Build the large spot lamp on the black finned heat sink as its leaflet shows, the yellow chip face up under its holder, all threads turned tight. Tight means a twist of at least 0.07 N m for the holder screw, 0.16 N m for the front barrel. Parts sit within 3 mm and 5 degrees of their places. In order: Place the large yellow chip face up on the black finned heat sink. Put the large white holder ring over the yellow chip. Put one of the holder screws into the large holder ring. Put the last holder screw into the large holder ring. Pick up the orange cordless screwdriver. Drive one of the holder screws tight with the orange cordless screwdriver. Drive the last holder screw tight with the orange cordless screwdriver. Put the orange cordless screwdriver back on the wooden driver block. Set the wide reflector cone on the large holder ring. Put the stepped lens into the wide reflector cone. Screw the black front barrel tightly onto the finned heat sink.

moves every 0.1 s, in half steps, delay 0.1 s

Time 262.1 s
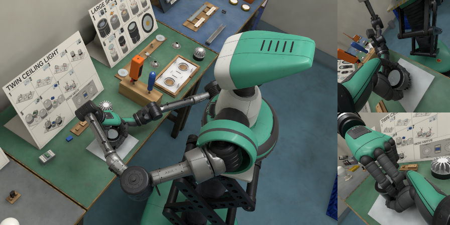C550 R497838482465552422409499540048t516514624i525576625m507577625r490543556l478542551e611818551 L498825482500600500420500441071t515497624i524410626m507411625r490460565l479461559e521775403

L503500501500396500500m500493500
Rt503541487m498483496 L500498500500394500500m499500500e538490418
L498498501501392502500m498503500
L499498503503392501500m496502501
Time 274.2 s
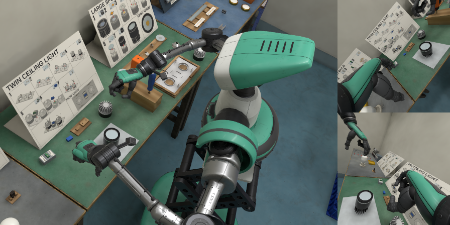C550 R498796508468585459419453466015t516525606i517567606m506543573r490540565l479539559e596776593 L482791427501600500562500422083t515502625i524405625m507404625r490459566l479461559e560748354

R483460553545456511500t500504499i501495498m500500499r500500499l500500499
R485462552544456510500t500501500i500501500m500501500r501500500l500500501
R487462552543454508500m500500501l501500500
R487462552544452505500i499503501m500500501r500500501
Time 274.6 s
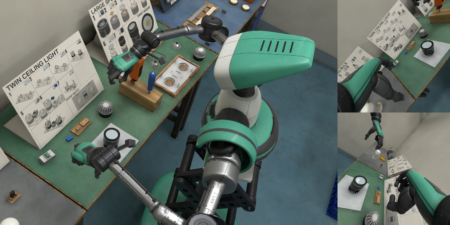C550 R495788520471593478438464430014t517526606i518566606m506544573r490540565l479539559e591765595 L482791426500600501563500422083t515502625i524405625m507404625r490459566l479461559e561747353

R484464550543454501500
R485468546540458498500
R488472538533464498500
R491478529525474497500
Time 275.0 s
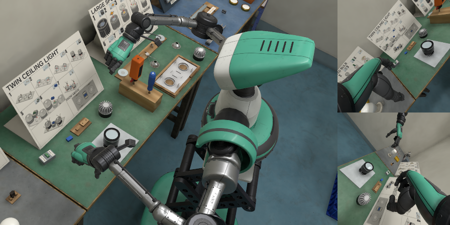C550 R493781531474596497464488407017t517525606i517570607m506544575r490540566l479539560e582760592 L482791426500600500563500422083t515502625i524405625m507404625r490459566l479461559e561747353

R495488517515486499500
R498496507506494500500
hold
hold
